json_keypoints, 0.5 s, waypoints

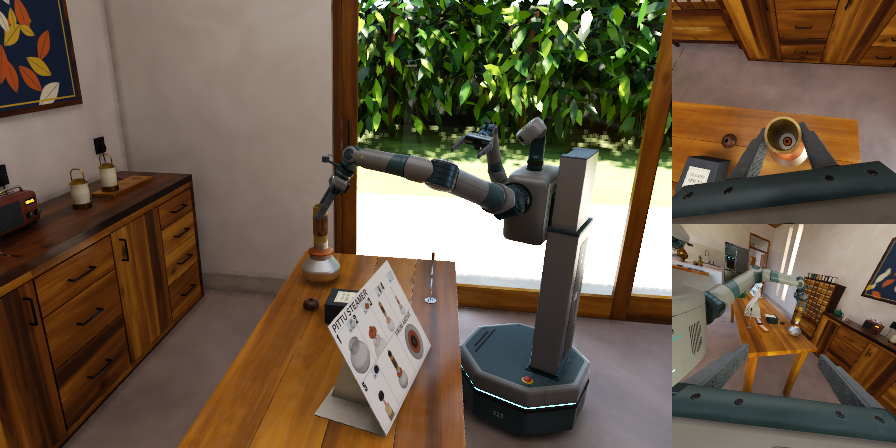R 433 -166 376, 5 96 -26, 99 -2 12, 128. L 617 746 269, 39 34 -86, 66 -75 -1, 56. Base. Camera -562 2187 890, 57 -75 -34, -80 -60 -1
{"right": {"points": [426.5, -281.7, 407.3, 359.5, -164.4, 367.1, 506.4, -167.8, 384.2]}, "left": {"points": [571.1, 704.8, 371.8, 642.3, 717.3, 268.8, 592.7, 774.4, 269.3]}, "base": [0.0, 0.0, 0.000]}

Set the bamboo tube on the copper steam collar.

{"right": {"points": [427.0, -282.2, 407.0, 359.9, -164.9, 366.8, 506.8, -168.3, 384.0]}, "left": {"points": [570.8, 704.7, 370.4, 653.8, 703.2, 267.3, 580.6, 787.5, 267.6]}}
